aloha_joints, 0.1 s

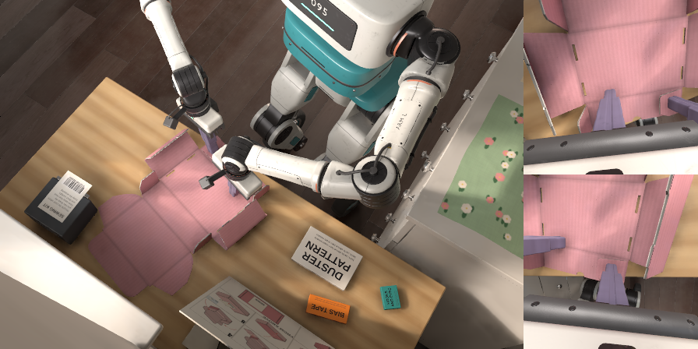R joints 76 32 -93 101 -99 69 -110, 430 -54 24, 0 24 -97, -1 -97 -24, 0. L joints 86 24 -106 91 -92 68 -114, 466 74 15, 0 -8 -100, -1 -100 8, 0. Torso joints 323. Base. Camera 786 477 1338, -28 -27 -92, -73 68 2
[1.508, 0.424, -1.855, 1.585, -1.604, 1.187, -1.983, 0.00, 1.320, 0.562, -1.619, 1.771, -1.729, 1.207, -1.921, 0.00, 0.323, 0.000, 0.000, 0.000]

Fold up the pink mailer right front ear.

[1.481, 0.416, -1.867, 1.564, -1.616, 1.162, -1.991, 0.00, 1.390, 0.549, -1.611, 1.784, -1.691, 1.313, -1.892, 0.00, 0.322, 0.000, 0.000, 0.000]
